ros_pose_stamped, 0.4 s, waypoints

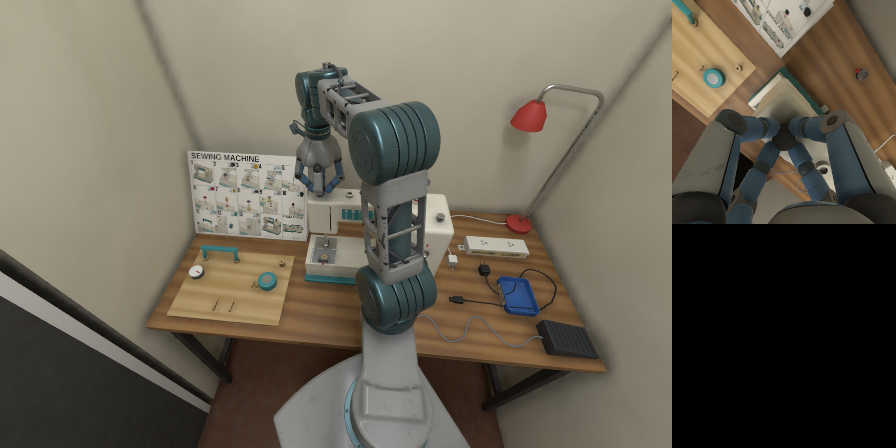R 569 -98 1030, 0 0 -100, -48 -88 0, 22, tips 0 -20 157, 21 0 157, 0 20 157, -20 0 157. Base. Head -26 47. Camera 11 128 1532, 61 -30 -74, -44 -90 0
pose: {position: {x: 0.5690, y: -0.0978, z: 1.0302}, orientation: {x: -0.968, y: 0.250, z: -0.002, w: 0.001}}
gripper: {position: 0.0216}
thumb: {thumb_x: 0.0000, thumb_y: -0.0205, thumb_z: 0.1567}
index: {index_x: 0.0209, index_y: 0.0000, index_z: 0.1574}
middle: {middle_x: 0.0000, middle_y: 0.0202, middle_z: 0.1569}
ring: {ring_x: -0.0198, ring_y: 0.0000, ring_z: 0.1572}
base: {forward: 0.0000, left: 0.0000, turn_left: 0.000}
head: {pan: -0.455, tilt: 0.826}

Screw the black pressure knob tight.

pose: {position: {x: 0.5690, y: -0.0978, z: 1.0299}, orientation: {x: -0.967, y: 0.256, z: -0.001, w: 0.001}}
gripper: {position: 0.0361}
thumb: {thumb_x: 0.0000, thumb_y: -0.0292, thumb_z: 0.1569}
index: {index_x: 0.0294, index_y: 0.0000, index_z: 0.1577}
middle: {middle_x: 0.0000, middle_y: 0.0292, middle_z: 0.1573}
ring: {ring_x: -0.0292, ring_y: 0.0000, ring_z: 0.1574}
base: {forward: 0.0001, left: 0.0000, turn_left: 0.000}
